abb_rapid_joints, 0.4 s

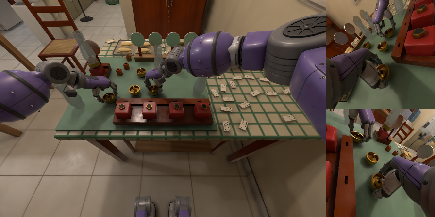R joints 120 15 -117 75 90 -27 11, 598 45 41, 0 0 -100, 62 79 0, 49, tips 15 12 124, 23 78 125, 6 75 126, -10 40 66. L joints 73 59 -50 93 82 -53 -24, 545 263 42, 0 0 -100, -70 71 0, 48, tips 15 -16 124, 24 -79 125, 7 -78 125, -10 -40 65. Torso joints 376. Base. Head 0 56. Camera 174 0 484, 57 0 -82, 0 -100 0
T_ROB_R: MoveAbsJ [119.6,15.4,-117.1,74.6,90.0,-26.9,11.0], vmax, fine, tool0;
T_ROB_R: g_MoveTo 49.2;
T_ROB_R: Set_thumb [15.3,12.3,124.4];
T_ROB_R: Set_index [23.3,77.6,125.4];
T_ROB_R: Set_middle [6.5,75.4,125.6];
T_ROB_R: Set_ring [-9.8,40.0,66.1];
T_ROB_L: MoveAbsJ [72.7,59.0,-50.0,92.8,81.6,-53.5,-24.4], vmax, fine, tool0;
T_ROB_L: g_MoveTo 48.0;
T_ROB_L: Set_thumb [14.7,-15.8,124.3];
T_ROB_L: Set_index [23.9,-79.1,125.3];
T_ROB_L: Set_middle [6.6,-78.4,125.3];
T_ROB_L: Set_ring [-9.9,-40.4,65.5];
Set_torso [376.3];
Set_base [0.0,0.0,0.0];
Set_head [-0.1,55.6];

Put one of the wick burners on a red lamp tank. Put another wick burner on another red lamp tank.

T_ROB_R: MoveAbsJ [120.2,17.9,-113.2,76.4,95.7,-30.5,0.4], vmax, fine, tool0;
T_ROB_R: g_MoveTo 30.8;
T_ROB_R: Set_thumb [17.2,47.9,116.0];
T_ROB_R: Set_index [22.5,64.1,123.1];
T_ROB_R: Set_middle [5.5,59.8,120.1];
T_ROB_R: Set_ring [-9.9,40.0,63.1];
T_ROB_L: MoveAbsJ [73.5,59.9,-49.5,94.8,80.9,-54.7,-21.4], vmax, fine, tool0;
T_ROB_L: g_MoveTo 30.9;
T_ROB_L: Set_thumb [17.8,-51.2,114.1];
T_ROB_L: Set_index [22.4,-58.3,121.3];
T_ROB_L: Set_middle [5.4,-61.1,119.8];
T_ROB_L: Set_ring [-9.8,-40.5,60.2];
Set_base [0.2,0.2,0.0];
Set_head [-0.1,55.5];
